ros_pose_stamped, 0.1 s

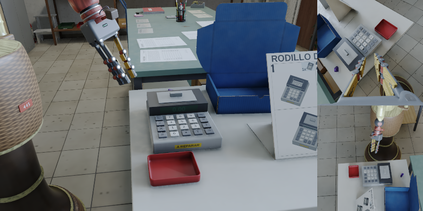R 580 38 206, 45 1 -89, -35 -92 -19, 30. Camera 880 -623 489, -26 84 -48, 96 28 -2
pose: {position: {x: 0.5801, y: 0.0381, z: 0.2063}, orientation: {x: -0.953, y: 0.194, z: -0.226, w: 0.052}}
gripper: {position: 0.0296}

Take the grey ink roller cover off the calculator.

pose: {position: {x: 0.5990, y: 0.0638, z: 0.2000}, orientation: {x: -0.963, y: 0.081, z: -0.233, w: 0.107}}
